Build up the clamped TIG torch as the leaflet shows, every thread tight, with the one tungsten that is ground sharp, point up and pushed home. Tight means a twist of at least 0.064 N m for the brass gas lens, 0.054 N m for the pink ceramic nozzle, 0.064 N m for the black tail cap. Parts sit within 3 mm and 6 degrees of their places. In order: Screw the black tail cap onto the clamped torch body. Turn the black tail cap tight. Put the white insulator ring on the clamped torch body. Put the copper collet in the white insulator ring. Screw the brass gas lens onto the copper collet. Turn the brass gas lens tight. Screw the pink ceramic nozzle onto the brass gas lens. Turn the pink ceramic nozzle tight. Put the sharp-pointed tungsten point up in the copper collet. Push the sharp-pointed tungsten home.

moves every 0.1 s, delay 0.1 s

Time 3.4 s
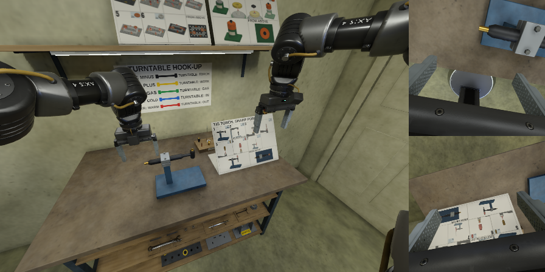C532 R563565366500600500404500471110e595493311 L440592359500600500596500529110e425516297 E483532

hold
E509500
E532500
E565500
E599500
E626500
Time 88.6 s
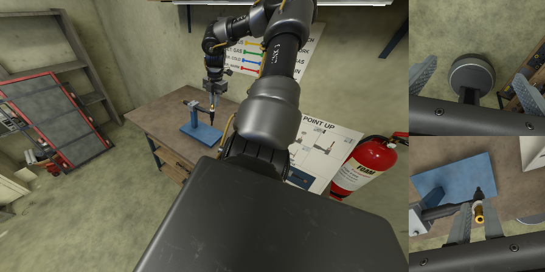C543 R513595408501600500575500434018e553502364 L361588268500600500541500591110e398512216 E434543

R488499486 L498501498
R500499497
R505499503
hold
R502500501
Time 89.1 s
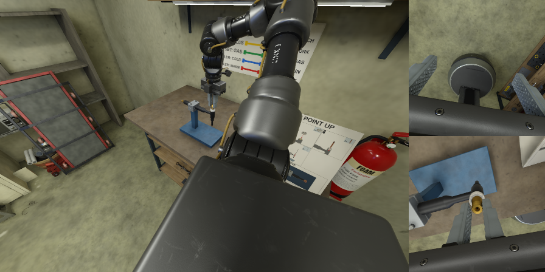C543 R512595405501600501575500434017e554502364 L361588268500600500541500591110e398512217 E434543

R501500500
hold
hold
R498500493 L500500500
R498500489
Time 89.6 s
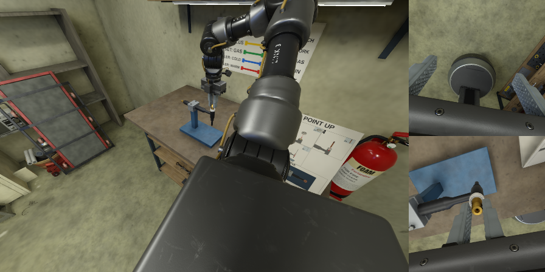C543 R512595405501600501575500434017e554502364 L361588268500600500541500591110e398512217 E434543

R505500499
R514500511
R512500516
R502500511
R489500497
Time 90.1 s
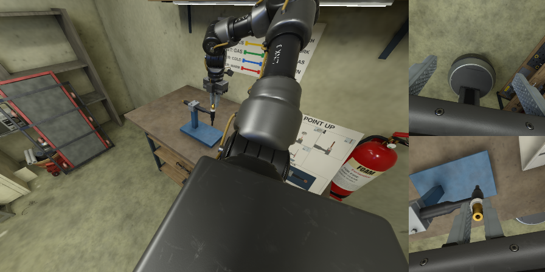C543 R514595407501600501575500434017e555502364 L361588268500600500541500591110e398512217 E434543

R483500485
R489499488
R501499498
R506499504 L499500498
hold
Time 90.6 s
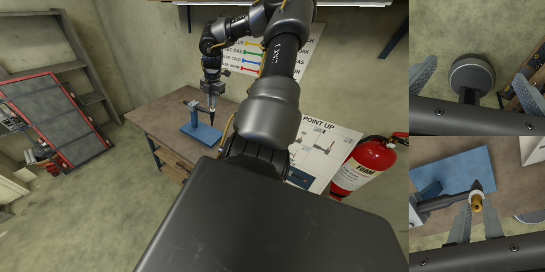C543 R512595405501600501575500434017e554502364 L361588268500600500541500591110e399512217 E434543

R502500501 L502499501
R501500500 L500500501
R500500499
hold
hold
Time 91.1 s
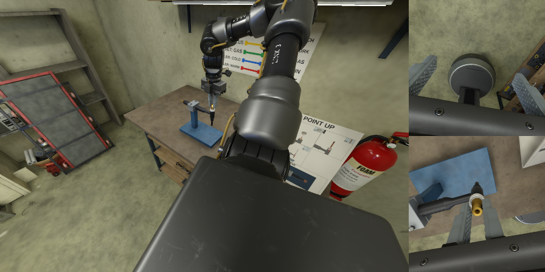C543 R512595405501600501575500434017e554502364 L361588268500600500541500591110e398512217 E434543

R500500500500500500489
hold
hold
hold
R500499499500504500500
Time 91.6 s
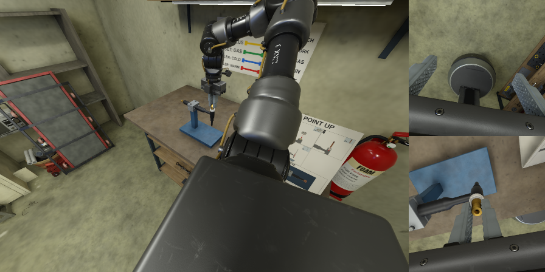C543 R512595405501600501575500434014e554502364 L361588268500600500541500591110e398512217 E434543

R500499500500521500500
R500499500500540500500
R500499500501551500500
R500500500501555500500e504509504
R500500500500555500500
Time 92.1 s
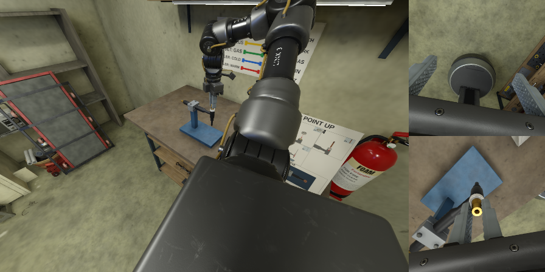C543 R512595405501600500530500405015e555505365 L361588268500600500541500591110e398512216 E434543

R499500500500555500500e500501501
R499500501500555500500
R500500501501554500500e501501500
R500500501501554500500e500499499
R501500500501554500500
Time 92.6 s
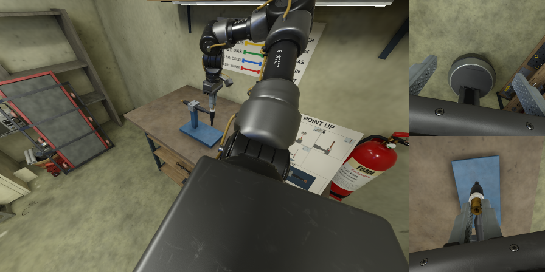C543 R512595405501600499441500420015e556507366 L361588268500600500541500591110e398512217 E434543

R501500500500555500500
R501500501500552500500e501501500
R501500500500534500500
Re497493497
hold
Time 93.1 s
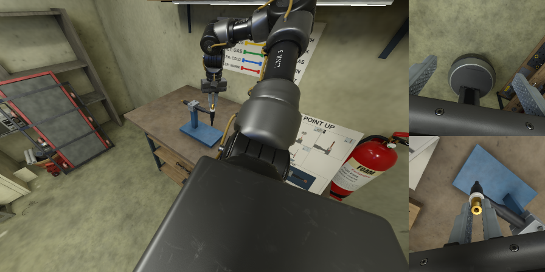C543 R512595405500600499401499483015e557507366 L361588268500600500541500591110e398512217 E434543

hold
hold
R501500500500501500519
hold
hold
hold
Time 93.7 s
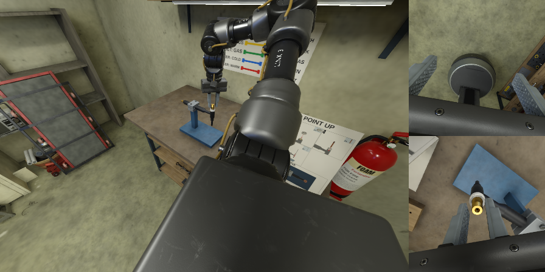C543 R512595405500600499401499484031e557507365 L361588268500600500541500591110e398512217 E434543

R500496500
R501488502
R506479509500497500500
R514474519500494500500
R526476527500487500500
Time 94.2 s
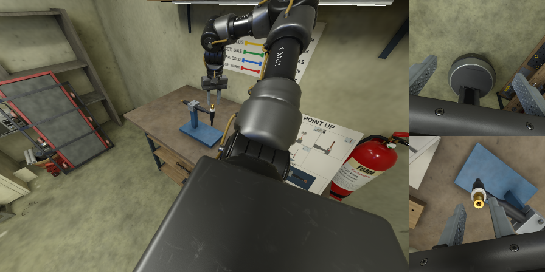C543 R513591407500600499401500483033e556504364 L361588268500600500541500591110e398512216 E434543

R539482531500478500500
R550492530500468500500
R557501526500460500500
R561509519500455500500
R563515513501453500500e510501496
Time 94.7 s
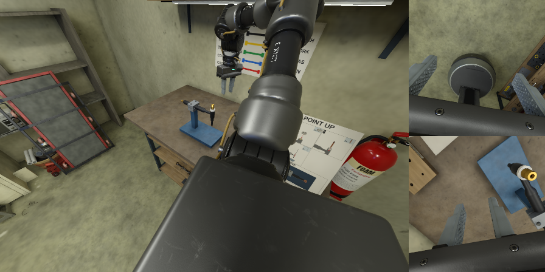C543 R533584421500600499417499444033e554500362 L361588268500600500541500591110e398512216 E434543

R563521509501451500500
R562524506501451500500
R562528504501451500500
R561530501501452500500
R559533499501452499500
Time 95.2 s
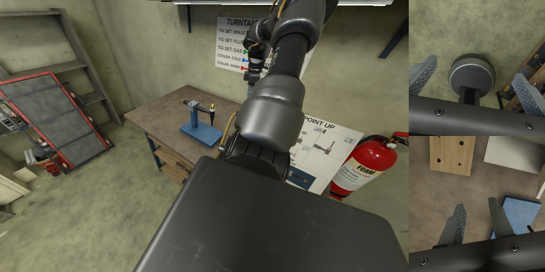C543 R565594425500600499486499401033e560503361 L361588268500600500541500591110e398512217 E434543

R557535496500451499500
R555538492500452500500
R553542488500456500500
R547545485500463500500
R539544484500474500500
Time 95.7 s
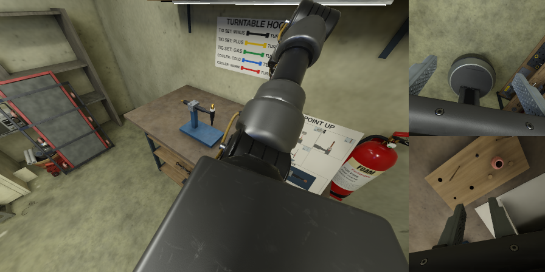C543 R593612423500600500563500422033e569514364 L361588268500600500541500591110e398512217 E434543

R526539486501485500500
R514531490501493500500
R505520495
R501509498
R500502499500500499500
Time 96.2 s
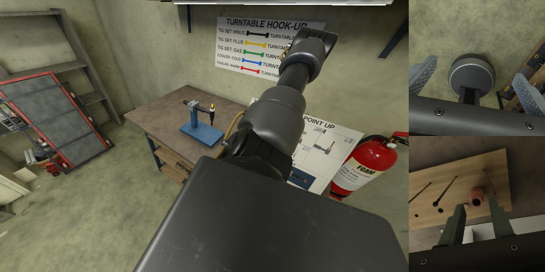C543 R605629417499600500581500442033e575526364 L361588268500600500541500591110e398512217 E434543

hold
hold
hold
hold
R499507500
R498514500
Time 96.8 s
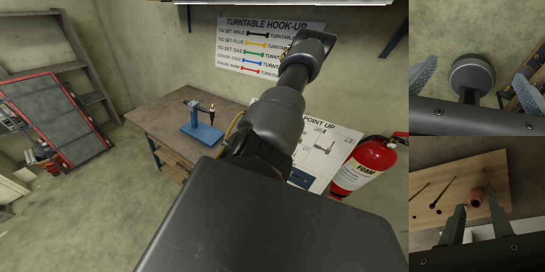C543 R605630417500600500581500442033e575526365 L361588268500600500541500591110e398512217 E434543

R498521500
R499522501
R500518500
R500512500
R500505499501500500500
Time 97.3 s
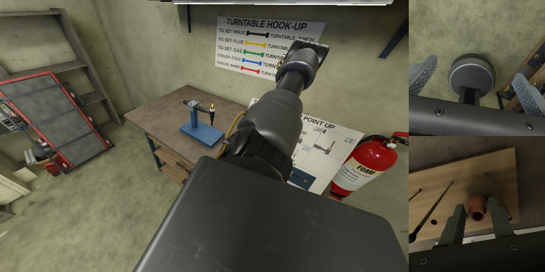C543 R605639417500600500581500442033e576532366 L361588268500600500541500591110e398512216 E434543

L500500499
R500499499
hold
hold
R500500500500500500466
hold
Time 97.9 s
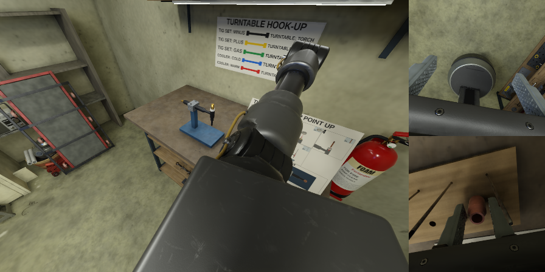C543 R605640417500600501581500442033e576533366 L361588268500600500541500591110e398512216 E434543

hold
hold
R500495500
R500488500
R497477502
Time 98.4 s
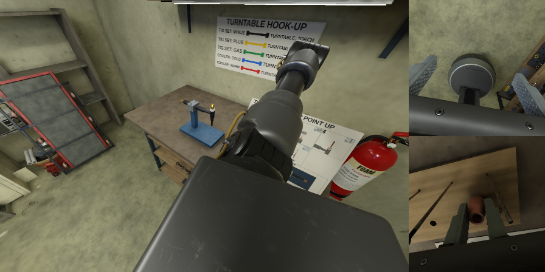C543 R605639417500600501581500442023e576533366 L361588268500600500541500591110e398512216 E434543

R491467507
R481459512500497500500
R469453515499493501500
R458452515499487501500
R451453512500482500500
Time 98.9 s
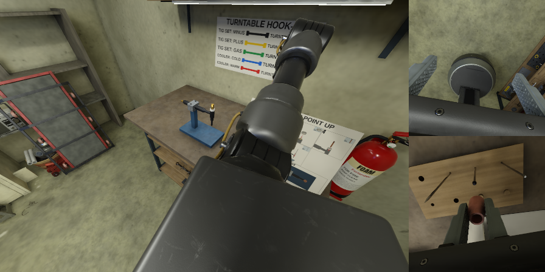C543 R596621422500600500585500447023e571521365 L361587268500600500541500591110e398512216 E434543

R446457507500478500500
R443460501500477500500
R440463497500476501500
R439466494500476501500e462464490
R438469491499476501500e461467489
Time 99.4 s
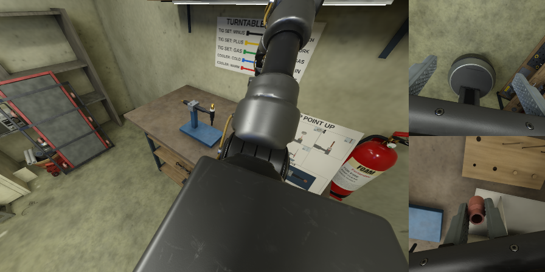C543 R568600424500600501598500483023e555502363 L361588268500600500541500591110e398512216 E434543

R437472488499476500500
R437475486500476500500
R436477484500476501500
R438480481500480501500
R439483477499485501500e484482482
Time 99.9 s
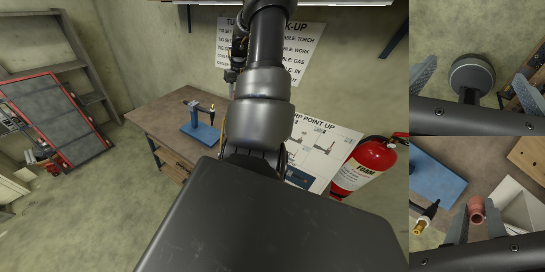C543 R537588418500600501597500524023e535487356 L361588268500600500541500591110e398512216 E434543

R445489475499491500500e499487485
R456495474500496500500e509493490
R469502478e511498496
R481508484e512503502
R491510491e510506505
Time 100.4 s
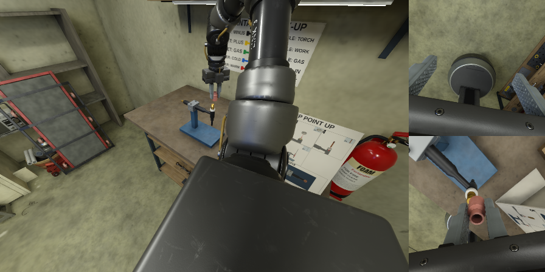C543 R514584406500600501594500535023e533481350 L361588268500600500541500591110e398512217 E434543

R497506496
hold
hold
hold
hold
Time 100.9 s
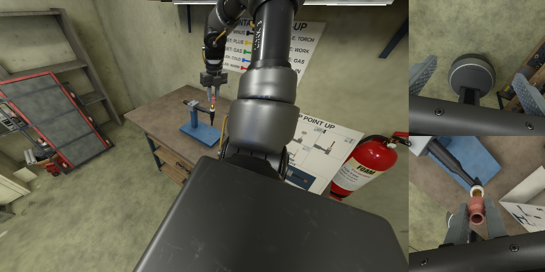C543 R512587404500600500594500535023e536482351 L361588268500600500541500591110e398512216 E434543

hold
R500502501
R500504501501500501500e507504504
R500505501e509505505
R500505500e508505505
R500506500e505505504
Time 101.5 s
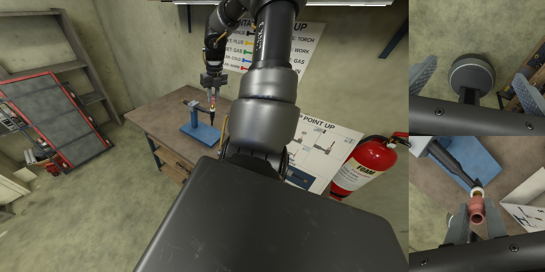C543 R512588405499600501594500535023e538483352 L361588268500600500541500591110e398512216 E434543

R500506499e504505504
R500506500e504505504
R500505500e504505504
R500506500e504505505
R500506499e504504504
